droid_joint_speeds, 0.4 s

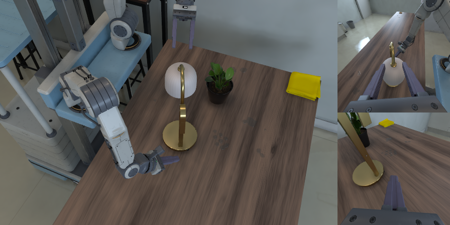R joints 33 48 122 85 52 24, 688 -224 110, 46 64 -62, 72 -67 -15, 0. L joints 10 -9 123 59 70 80, 603 42 450, 25 -78 -58, -93 -36 8, 48. Torso joints 697. Camera 878 -719 1173, -23 53 -82, 92 39 -1

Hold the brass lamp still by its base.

[-0.23, 0.32, -0.24, 0.19, 0.06, -0.40, 1.00, -0.30, -0.08, -0.04, 0.04, -0.33, 0.18, 0.40, 0.000]
